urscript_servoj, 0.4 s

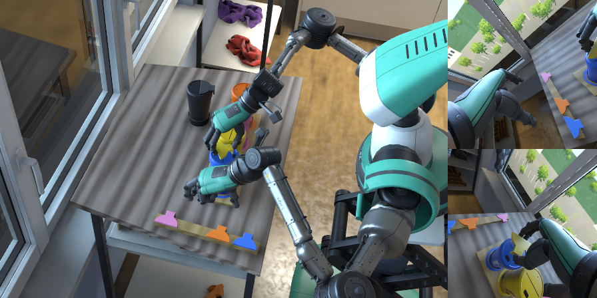R joints 114 30 -89 109 71 -66 52, 506 51 186, 5 3 -100, 83 55 6, 41, tips 15 19 124, 24 75 125, 7 75 125, -10 42 56, -22 42 51. L joints 99 76 -63 124 76 -85 46, 485 268 231, 1 0 -100, -100 0 -1, 94, tips 15 9 124, 23 -99 126, 6 -102 126, -10 -40 66, -21 -39 60. Torso joints 182. Base. Camera 312 1131 1333, 12 -68 -72, -97 -23 5
servoj([1.9817, 0.5255, -1.5514, 1.9031, 1.2467, -1.1499, 0.9018]) # right
rq_move(146) # right
set_thumb([0.015, 0.019, 0.124]) # right
set_index([0.024, 0.075, 0.125]) # right
set_middle([0.007, 0.075, 0.125]) # right
set_ring([-0.010, 0.042, 0.056]) # right
set_little([-0.022, 0.042, 0.051]) # right
servoj([1.7334, 1.3347, -1.0996, 2.1709, 1.3272, -1.4867, 0.8084]) # left
rq_move(5) # left
set_thumb([0.015, 0.009, 0.124]) # left
set_index([0.023, -0.099, 0.126]) # left
set_middle([0.006, -0.102, 0.126]) # left
set_ring([-0.010, -0.040, 0.066]) # left
set_little([-0.021, -0.039, 0.060]) # left
set_torso([0.182])
set_base([0.000, 0.000, 0.0000])

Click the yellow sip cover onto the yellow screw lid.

servoj([2.0714, 0.6820, -1.6011, 2.1399, 1.1470, -1.4538, 1.4207]) # right
rq_move(185) # right
set_thumb([0.016, 0.033, 0.122]) # right
set_index([0.023, 0.069, 0.124]) # right
set_middle([0.006, 0.067, 0.123]) # right
set_ring([-0.010, 0.043, 0.056]) # right
set_little([-0.021, 0.041, 0.051]) # right
servoj([1.7389, 1.3338, -1.0957, 2.1705, 1.3304, -1.4924, 0.8077]) # left
rq_move(4) # left
set_thumb([0.015, 0.008, 0.124]) # left
set_index([0.023, -0.101, 0.126]) # left
set_middle([0.006, -0.102, 0.125]) # left
set_ring([-0.010, -0.040, 0.065]) # left
set_little([-0.021, -0.040, 0.059]) # left
set_torso([0.181])
set_base([0.000, 0.000, 0.0002])
